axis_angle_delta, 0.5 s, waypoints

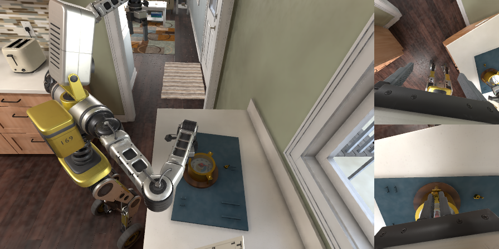R 279 -403 99, 0 0 -100, 68 74 0, 13. L 487 154 465, 0 0 -100, 0 -100 0, 110. Base. Camera -151 -737 846, 56 45 -69, 67 -74 6

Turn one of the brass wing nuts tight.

right position: 0.0 0.0 0.0; rotation: -0.01 0.00 -1.00 62.4; gripper: 0.7
left position: 0.0 0.1 -0.1
base: -0.1 0.0 0.0
